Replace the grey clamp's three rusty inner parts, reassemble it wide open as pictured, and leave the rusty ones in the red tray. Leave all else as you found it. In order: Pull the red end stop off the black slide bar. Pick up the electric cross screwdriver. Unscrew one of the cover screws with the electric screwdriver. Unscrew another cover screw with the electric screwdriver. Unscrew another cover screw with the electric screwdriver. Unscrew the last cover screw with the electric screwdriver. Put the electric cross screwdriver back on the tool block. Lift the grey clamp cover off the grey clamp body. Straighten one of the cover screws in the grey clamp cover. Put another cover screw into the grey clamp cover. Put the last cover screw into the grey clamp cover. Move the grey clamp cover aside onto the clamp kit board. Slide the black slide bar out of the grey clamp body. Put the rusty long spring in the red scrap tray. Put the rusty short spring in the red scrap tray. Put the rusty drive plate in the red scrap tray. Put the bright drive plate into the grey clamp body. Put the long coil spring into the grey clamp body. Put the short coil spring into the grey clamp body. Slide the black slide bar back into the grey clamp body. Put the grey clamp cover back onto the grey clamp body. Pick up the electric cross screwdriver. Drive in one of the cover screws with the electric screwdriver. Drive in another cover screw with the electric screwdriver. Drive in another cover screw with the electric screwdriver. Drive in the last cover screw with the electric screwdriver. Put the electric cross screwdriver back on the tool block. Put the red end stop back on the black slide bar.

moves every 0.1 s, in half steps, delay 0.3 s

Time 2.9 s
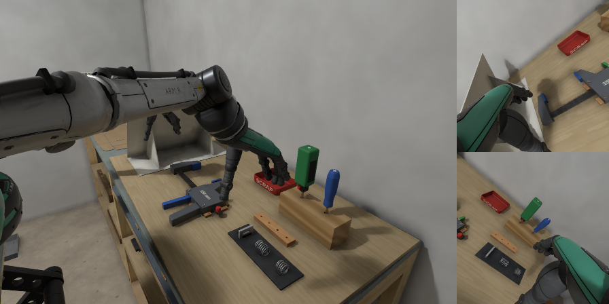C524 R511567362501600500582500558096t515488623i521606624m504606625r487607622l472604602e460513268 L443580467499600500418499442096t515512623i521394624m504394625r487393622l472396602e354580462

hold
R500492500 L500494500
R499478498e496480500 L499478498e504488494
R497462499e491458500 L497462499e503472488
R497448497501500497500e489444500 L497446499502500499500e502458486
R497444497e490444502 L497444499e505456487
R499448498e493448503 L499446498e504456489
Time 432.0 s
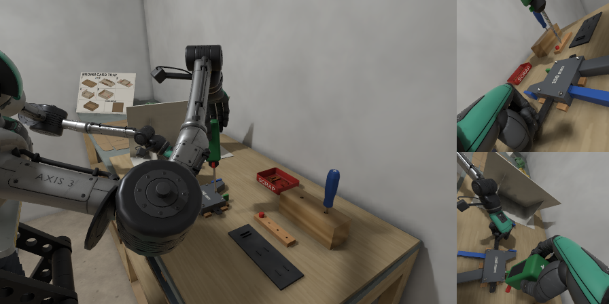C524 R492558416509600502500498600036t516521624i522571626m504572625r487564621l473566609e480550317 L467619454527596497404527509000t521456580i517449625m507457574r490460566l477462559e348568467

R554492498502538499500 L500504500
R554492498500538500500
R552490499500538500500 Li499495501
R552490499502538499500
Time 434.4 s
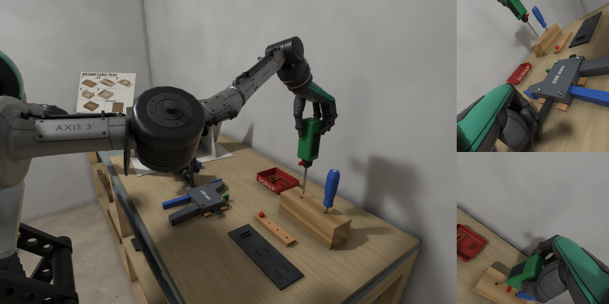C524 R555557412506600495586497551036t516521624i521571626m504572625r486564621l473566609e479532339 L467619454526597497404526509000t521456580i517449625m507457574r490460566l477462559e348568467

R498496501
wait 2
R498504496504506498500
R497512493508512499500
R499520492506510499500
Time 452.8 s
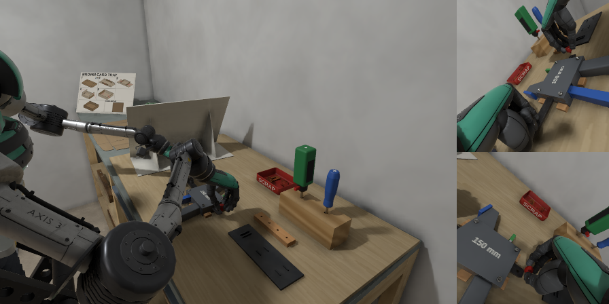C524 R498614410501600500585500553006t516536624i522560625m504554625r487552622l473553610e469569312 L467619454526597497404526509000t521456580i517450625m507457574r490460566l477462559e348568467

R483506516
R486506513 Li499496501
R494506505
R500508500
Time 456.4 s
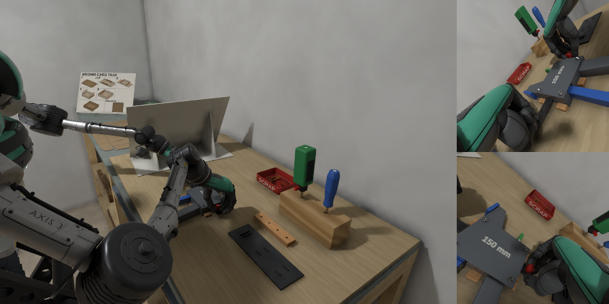C524 R495618412501600500584499553011t516533624i521564625m504553623r487555621l473556609e468572314 L467619454526597497404526510000t521456580i517450625m507457574r490460566l477462559e348568467

R500500500m500504501
R501486497m500497500
R500474496
R499468494
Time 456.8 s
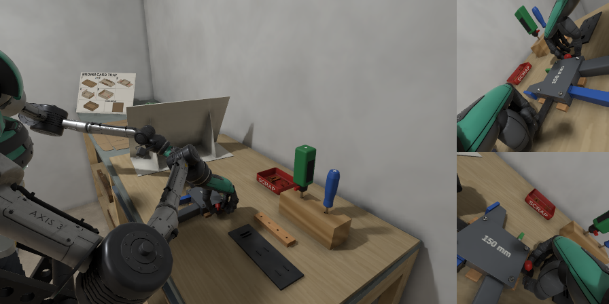C524 R495619412501600500585500553026t516528624i521567625m504571625r487566621l473567610e468572314 L467619454526597497404526510000t521456580i517450625m507457574r490460566l477462559e348568467

R499470494t499500500m500499500
R501480497
hold
hold
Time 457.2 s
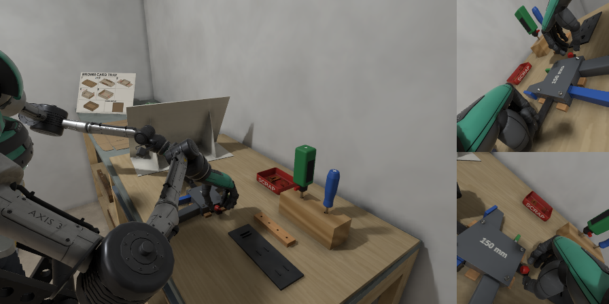C524 R495614411501600500585500553023t516528624i521566625m504566625r487567621l473568610e468571313 L467619454526597497404526510000t521456580i517450625m507457574r490460566l477462559e348568467

Rt500501500i500497500m500498500r500497500l500497500 Li499493501
Rt500504500i500495500m500496500r500495500l500495500
Ri500495500m500496500l500494500
Ri500495500m500495500r500495500l500494500
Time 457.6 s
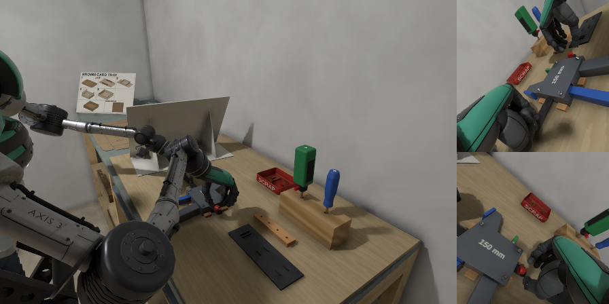C524 R495612411501600500585500553023t515528624i521566625m504566625r487567621l473568610e469570313 L467619454526597497404526510000t521456580i517450625m507457574r490460566l477462559e348568467

Rt500503500i500495500m500495500r500495500l500494500
Ri500494500m500495500r500495500l500494500
Rt500503500i500494500m500495500r500495500l500494500
Rt500503500i500494499m500495500r500495500l500495500
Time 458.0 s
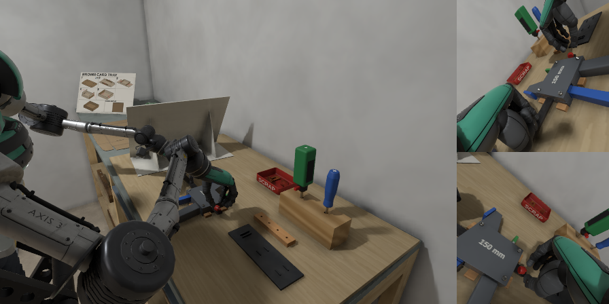C524 R495612411501600500585500553013t515532624i521559626m504561625r487560622l472560610e469570313 L467619454526597497404526510000t521456580i517450625m507457574r490460566l477462559e348568467

Rt500504500m500495500r500495500
Rt500504500i500497500m500495500r500496500
Rt500504500
Rt500504500
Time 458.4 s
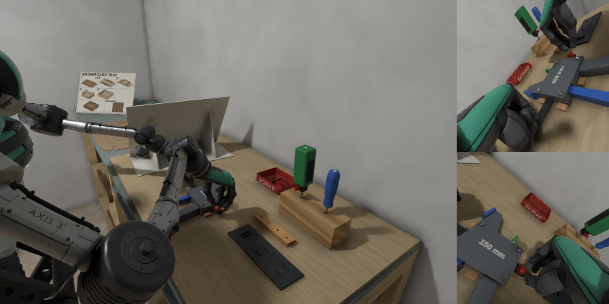C524 R495612411501600500585500553003t515535624i521552625m504554625r487554622l472553610e469570313 L467619454526597497404526510000t521456580i517450625m507457574r490460566l477462559e348568467

R502502499t500504500
R502508499t500504500
R500516500t500505498i500496498m500499499
R500516500t501511496i500493497m500497499
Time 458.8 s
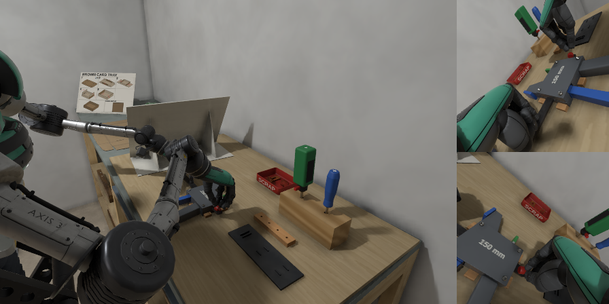C524 R495612411501600500585500553000t515539624i521551626m504550625r487551622l472553610e469570313 L467619454526597497404526510000t521456580i517450625m507457574r490460566l477462559e348568467

R501512502t501504499i500497499m500499500
R502512499i499494498m500498500r500496500l500496500
R501512497i499494498
R501512497t500503499i499497499m501500500r500501500l501501499
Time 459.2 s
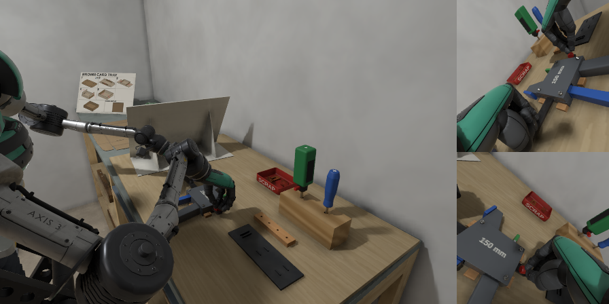C524 R495614411501600500585499553000t515542624i522551626m504549625r487551622l472553610e468571313 L467619454526597497404526510000t521456580i517450625m507457574r490460566l477462559e348568467

R500512500t500503499i500498499
R498512501t501504498i500495498m500499499r500499500l500499500
R496512502m500498499
R494512501i499498499m500500499r500501500l500501500e502498499
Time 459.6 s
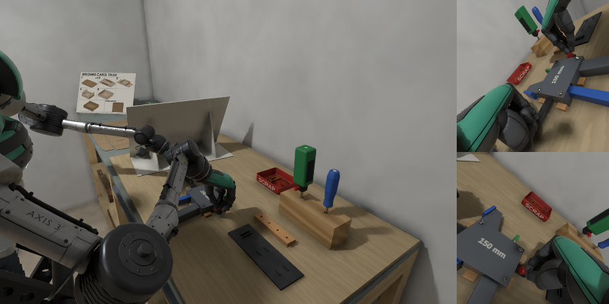C524 R495615411501600501585499553000t515541624i521551626m504549625r487549622l473551609e468571313 L467619454526597497404526510000t521456580i517449625m507457574r490460566l477462559e348568467

R492512497i499498499
R494514496499500503500t500503499i500495499m500499500r500499500l500499500 Li499494501
R496514495t500503499i500494498
R498514495
